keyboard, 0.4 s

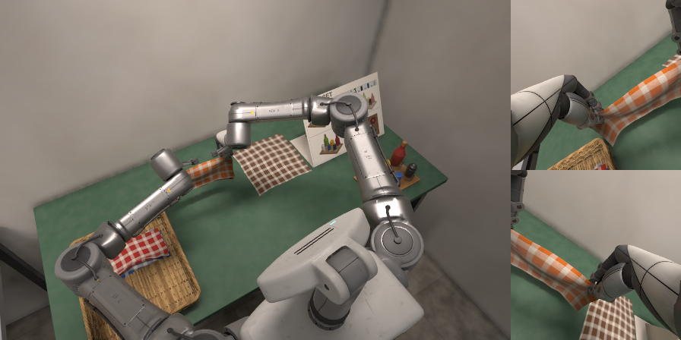R -129 945 830, -1 100 3, -46 -3 89, 0, tips 17 42 135, 25 55 136, 6 55 135, -11 51 131. L -311 944 736, -2 100 3, 47 4 -88, 0, tips 17 -43 135, 26 -57 136, 6 -57 136, -11 -51 132. Base. Camera 1165, -1 78 63, 100 1 0

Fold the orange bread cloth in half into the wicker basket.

R> a32 r16 s50 i1 q1 L> a33 r16 s52 q1
